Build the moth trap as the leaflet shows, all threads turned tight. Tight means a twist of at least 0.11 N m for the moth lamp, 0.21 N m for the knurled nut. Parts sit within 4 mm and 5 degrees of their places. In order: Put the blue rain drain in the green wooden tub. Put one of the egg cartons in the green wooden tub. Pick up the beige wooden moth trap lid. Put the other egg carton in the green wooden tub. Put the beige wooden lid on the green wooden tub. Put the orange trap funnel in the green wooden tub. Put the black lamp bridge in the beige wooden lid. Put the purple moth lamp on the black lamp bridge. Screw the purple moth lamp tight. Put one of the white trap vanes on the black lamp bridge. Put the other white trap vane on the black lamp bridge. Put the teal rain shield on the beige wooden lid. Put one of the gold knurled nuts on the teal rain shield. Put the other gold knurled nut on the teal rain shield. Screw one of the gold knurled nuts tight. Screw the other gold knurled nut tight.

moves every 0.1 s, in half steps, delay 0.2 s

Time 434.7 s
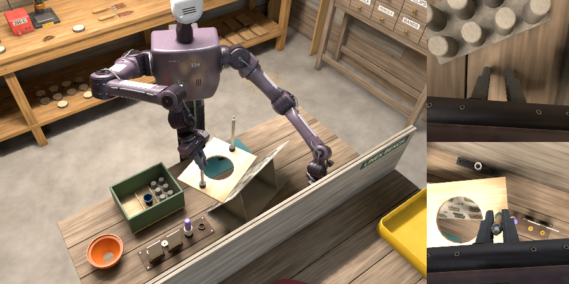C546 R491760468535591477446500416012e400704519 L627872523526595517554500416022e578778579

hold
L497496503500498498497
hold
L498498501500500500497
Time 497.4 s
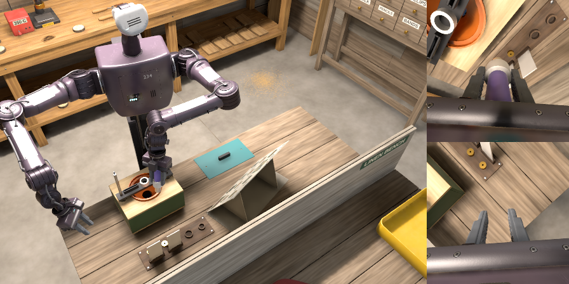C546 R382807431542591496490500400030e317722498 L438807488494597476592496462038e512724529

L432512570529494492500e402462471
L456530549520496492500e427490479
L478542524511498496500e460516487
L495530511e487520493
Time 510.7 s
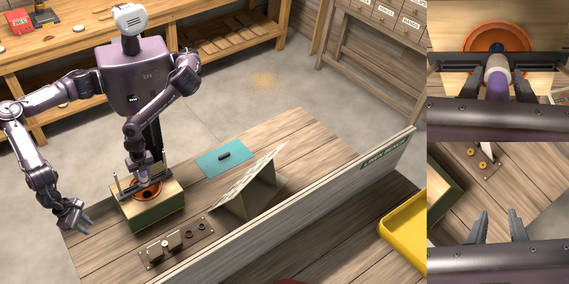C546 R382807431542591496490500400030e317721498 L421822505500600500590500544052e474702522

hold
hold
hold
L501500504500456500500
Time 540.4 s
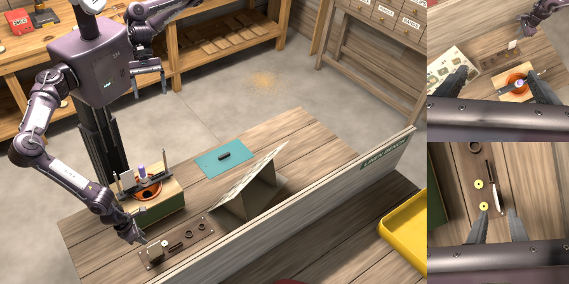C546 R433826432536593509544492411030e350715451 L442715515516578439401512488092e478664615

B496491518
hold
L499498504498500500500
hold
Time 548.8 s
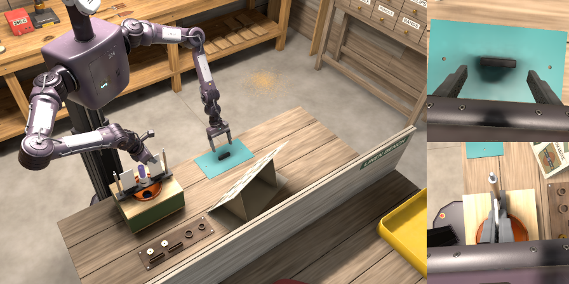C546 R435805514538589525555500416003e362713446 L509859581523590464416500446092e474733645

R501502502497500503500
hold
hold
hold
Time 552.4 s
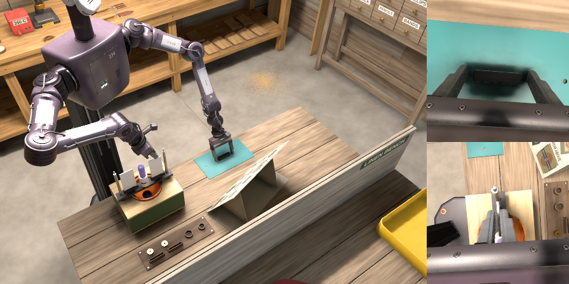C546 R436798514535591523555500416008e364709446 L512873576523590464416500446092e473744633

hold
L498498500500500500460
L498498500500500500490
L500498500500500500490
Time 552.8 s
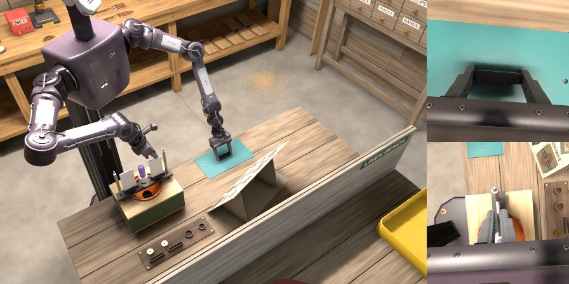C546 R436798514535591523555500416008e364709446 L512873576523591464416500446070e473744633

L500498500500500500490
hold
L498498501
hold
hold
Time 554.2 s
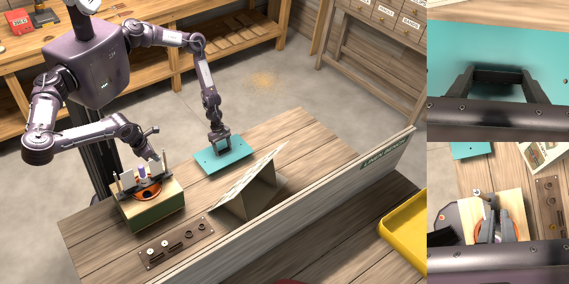C546 R441798504539591516538500408015e362708446 L510857574523591464416500446070e475733642

R537558410496546501500 L467400474e499450531
R535558410496548501500 L467400474
R531556411496548499500 L467400476
R524560413498548501500 L467400474
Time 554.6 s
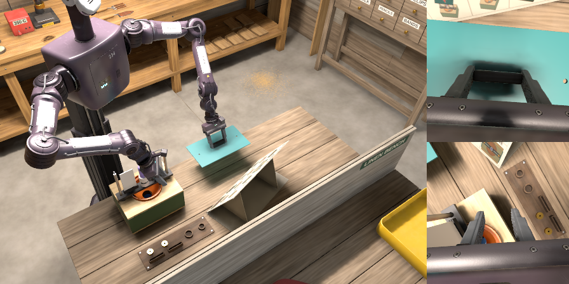C546 R449809487540591502509498400040e364712446 L504838569523591464416500446070e475724648

R514564413501550504500 L465400473
R499568416504550507500 L465400473
R484572420508550510500 L467400474
R467576429511550515500 L467400474500498500500e504466493
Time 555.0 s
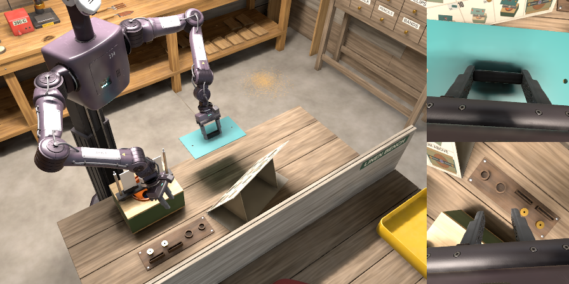C546 R454823467536593487471498404040e369719448 L497817564523591464416500446070e473717654

R453576438515550516500 L464402471
R441576443519548517500 L455408463
R436576450519544517500 L446416457
R435572452518542519500 L436432448
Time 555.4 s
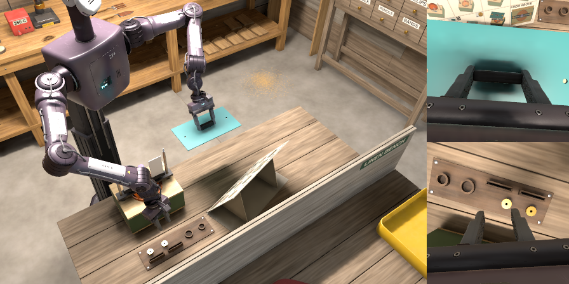C546 R444843451517598487434502425040e372729451 L488793557523590464416500445070e473708653

R438566457519542517500 L427446442
R452552466515534514500 L420464436
R466536478510522509500 L419480434e530476388
R482518490505512505500 L417492435e522482378
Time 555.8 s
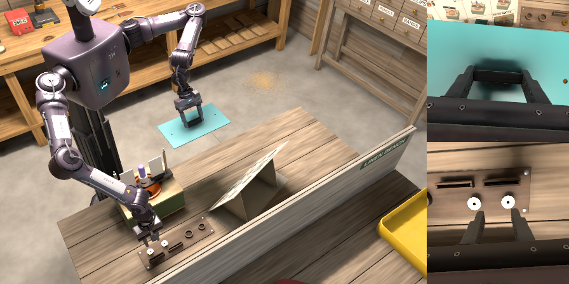C546 R433856442503600497416501446040e374736454 L475782546523590464416500445070e478704643

R492504498 L414496437e513488376
L415496435e499486370
L415496435e483468369
L415498435e468456371
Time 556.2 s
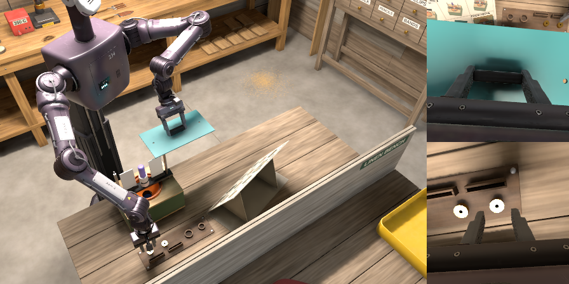C546 R430860440500600501412500453040e376740456 L457781532523591464416500445070e483700618

L415498435e456458379
L416498437e446472387
L416498437e438470397
L421502441e435482409
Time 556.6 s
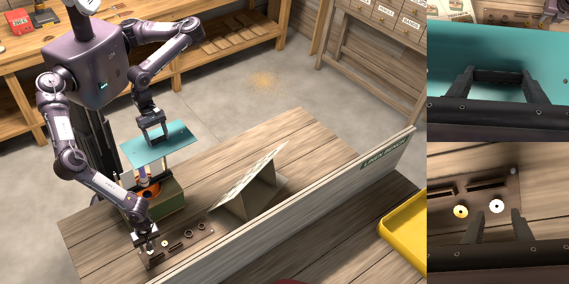C546 R430860440500600500412500453040e376740456 L439781517523591465416500445070e476692589

L430512449e444506423
L452528468e465522449
L478538487e482526471
L496528501
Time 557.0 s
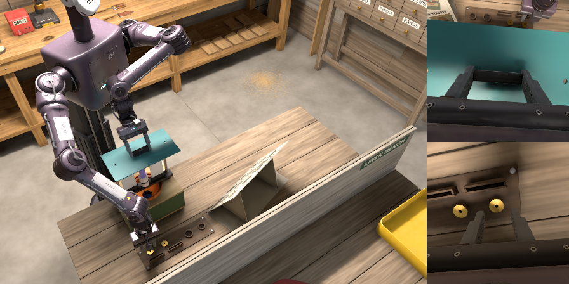C546 R429860440500600500412500452040e376740456 L423783504523591465416500445070e462689568

L499508504
hold
hold
hold
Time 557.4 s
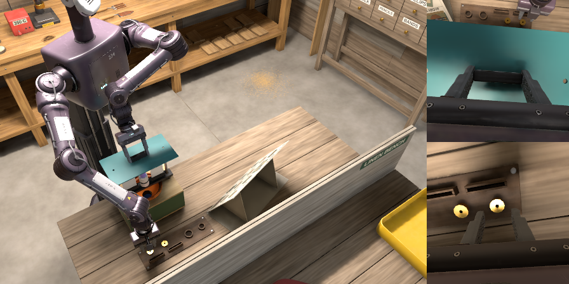C546 R430860440500600500412500452040e376740456 L422788503523590464416500445070e460692564

hold
L501498506
hold
R499496506
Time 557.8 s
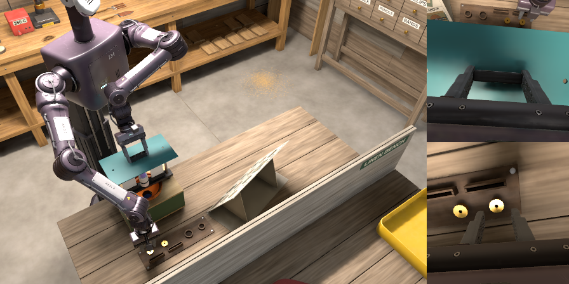C546 R430860440500600500412500452040e376740456 L421788503523590464416500445070e460692564

hold
hold
R498498501
L499500504
L497506503
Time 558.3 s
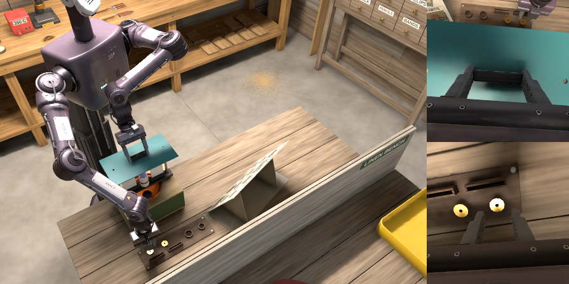C546 R430860440500600500412500452040e376740456 L422788503523590464416500445070e460692564

L497512503
L497514503
L497508503
L499502504
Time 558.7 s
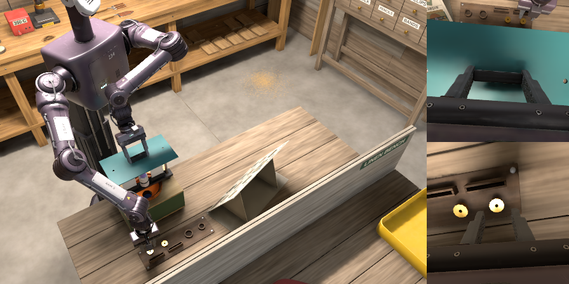C546 R429860440500600500412500452040e376740456 L421790503523591464416500445070e460693564

hold
hold
hold
L500508502
L500518502500500500523
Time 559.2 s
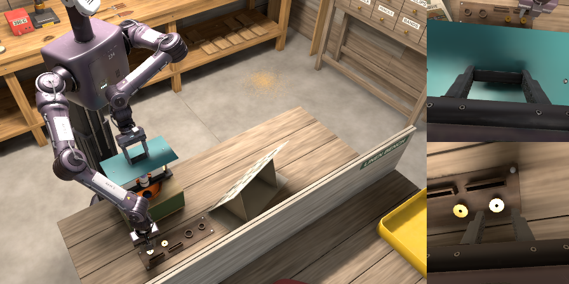C546 R429860440500600500412500452040e376740456 L421792503523590464416500445070e460694563

L497512503
L497502503
hold
hold
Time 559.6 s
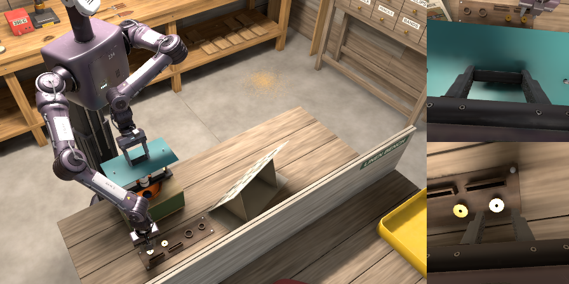C546 R429860440500600500412500452040e376740456 L421794503523591464416500445070e459696563

hold
hold
hold
R501516502
R503536503
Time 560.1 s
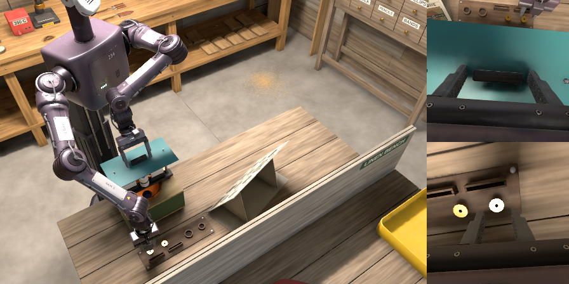C546 R429860440500600500412500452040e376740456 L421794503523591464416500445093e459696563

R501542504
R500536502
R500530502
R500524502
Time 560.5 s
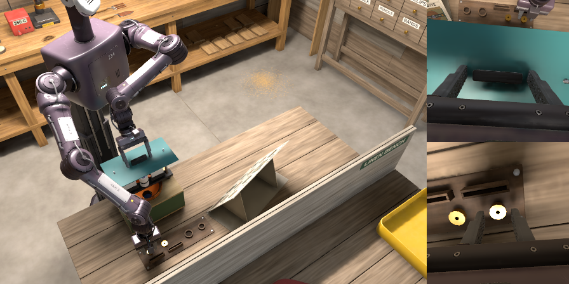C546 R430868440500600501412500452040e380745460 L421794503523591464416500445093e459696563

R499512504
hold
hold
R498496501498500500460
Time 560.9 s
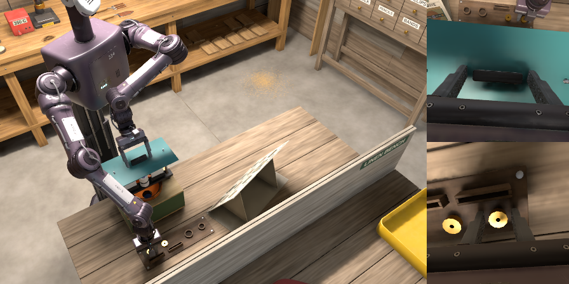C546 R430872440500600500412500452040e383749465 L421794503523591464416500445093e459696563

hold
hold
hold
hold
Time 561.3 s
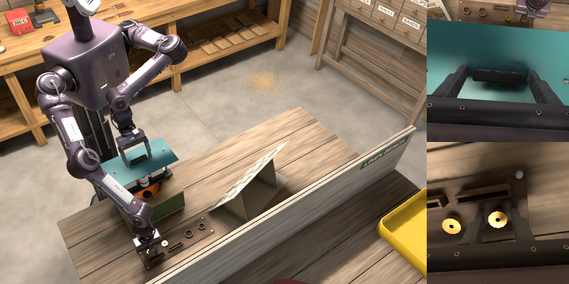C546 R430872440500600500412500452039e383749465 L421794503523591464416500445093e459696563

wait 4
R499496504
R499494504
hold
hold
hold
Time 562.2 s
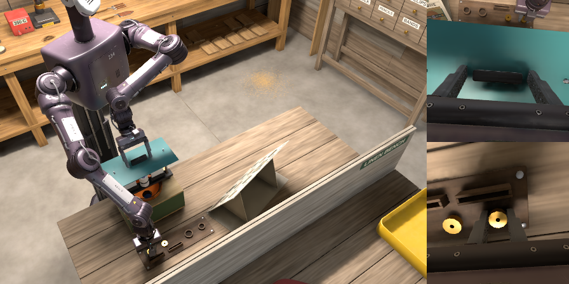C546 R430872440500600500412500452027e383749465 L421794503523591464416500445093e459696563

R497488503 L499470504
R497474503 L503442507498496501460
R497450505499498498500 L525444518496482509460
R496428507495494495500e460444450 L550460532494464519460
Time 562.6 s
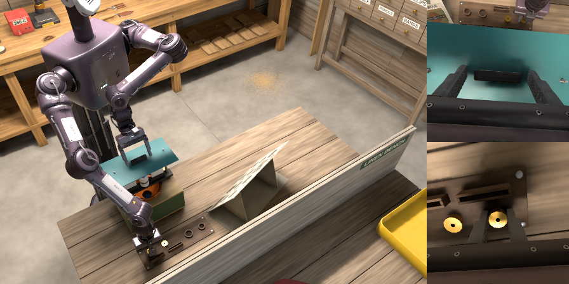C546 R430871440500600500412500452027e382748464 L421790503523590464416500445093e460694563

R496410507492492492500 L570478543489452528500
R496402509490490491500 L581494550487444530460
R497398512488488491500 L583500550487440528473e558522604
R495398511488488491500 L583498548488440526500e542516600
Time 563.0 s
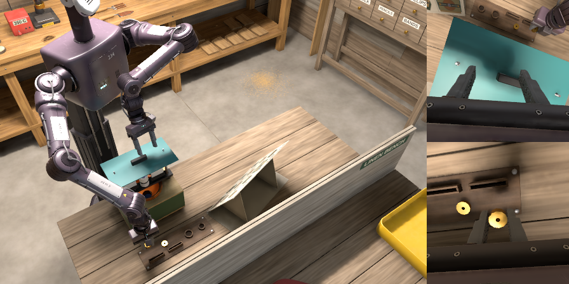C546 R430855440505600495414502448027e372737453 L433783510519592465437483424060e470692577

R494400509488488489500 L581500548489438522500
R494400509488488489500 L581500548487436520500
R496400509488488491500 L581500548488436516500
R498400510488488491500 L581504548491436514500
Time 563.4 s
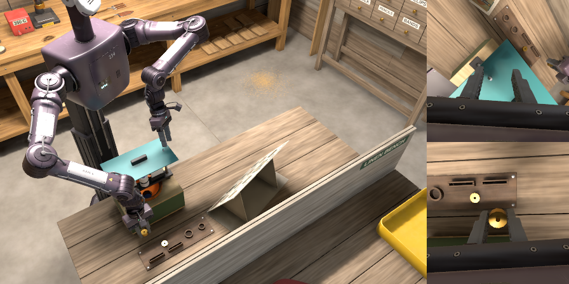C546 R429832442514598486420503441027e358724447 L452783520518592464483467407040e480696599

R498400510488490491500 L575512546492436515500
R496400509488490491500 L569522541492436515500e503518540
R492402515488488491500 L557536536494436515500e502518519
R486412525488488491500 L550548532494434515500
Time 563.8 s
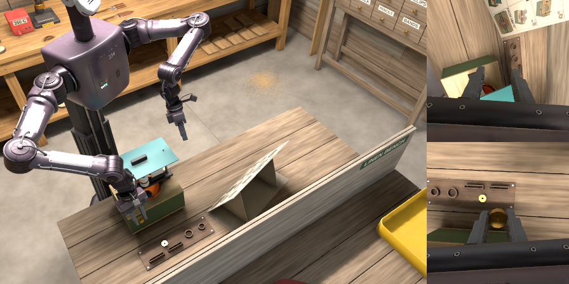C546 R428808444523594477426502433027e344714445 L471786530524592469538462416040e483702617

R472444549493488496500 L541560528495434513500
R459476571500488502500e481492504 L533570524497434514500
R461494569501490502500e489492504 L528578523496434516500
R469500552501494502500 L524582520496436516500
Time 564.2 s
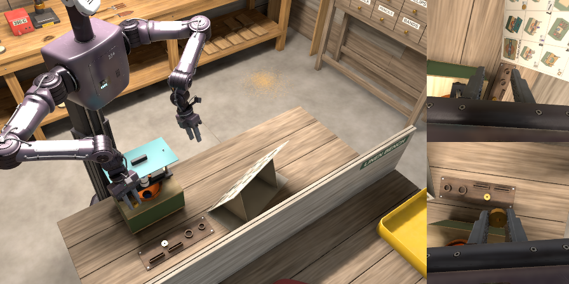C546 R424795452529592474432501427027e336712446 L480797536527594478573465442040e483707618

R483500531501496502500 L522584520496436516500
L522584520499436514500
L522582520499434514500
L522582520496434516500e490548481
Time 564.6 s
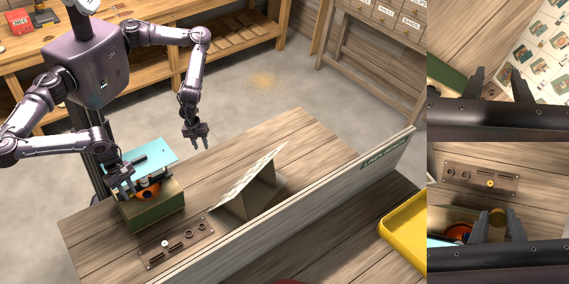C546 R418795461529593476435501424027e334711446 L485816540524596489596475486040e483717615

L520582519496436516500
L520582519497436514500
L520582519497434514500
L521580517496436516500
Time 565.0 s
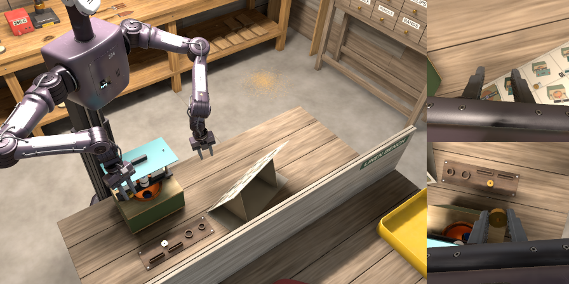C546 R419795460528593476435501424027e334711446 L490834543516599498593486534040e481728611

L519580515496438516500
L519574517497440514500
L515558514498452510500
L510542511498466508500
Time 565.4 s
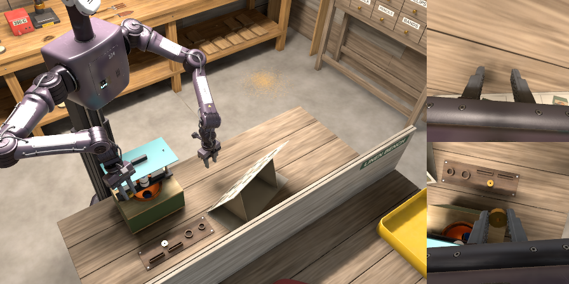C546 R419795461528593476435501424027e334711446 L495852546504600501567496574040e476741607

L503520505
L501504504500496500500
hold
hold
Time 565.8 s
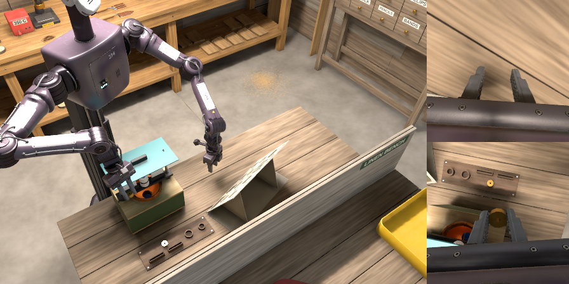C546 R419795460528593476435501424027e334711446 L497860548499600501550500587040e472747603

hold
hold
R500500502
L498498501
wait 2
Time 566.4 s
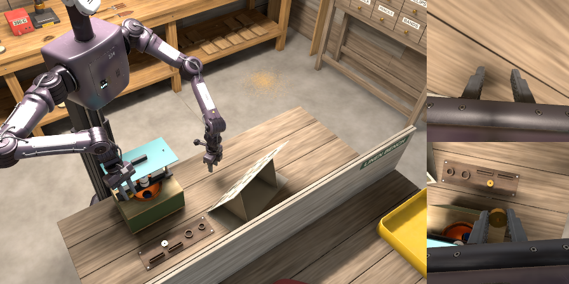C546 R419795460528593476435501424027e334711446 L497860548500600501550499587040e472747603

B500501498
B501501491
B503502480
B504504469
R500500500 B505505460
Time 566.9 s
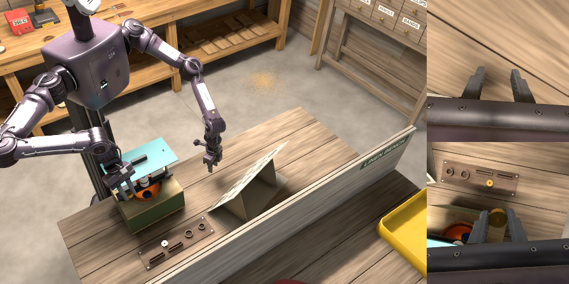C546 R417795460528593476434500425027e331711447 L497860546500600501551500586040e473747600

B506506451
B508507443
B509508436
B509508431
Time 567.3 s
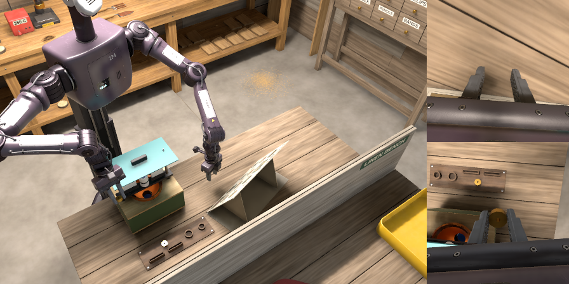C546 R404795454525593472424501435027e316711454 L495860529500600501562500578040e479747585

B509508426
B510509423
B510509422
B510509422
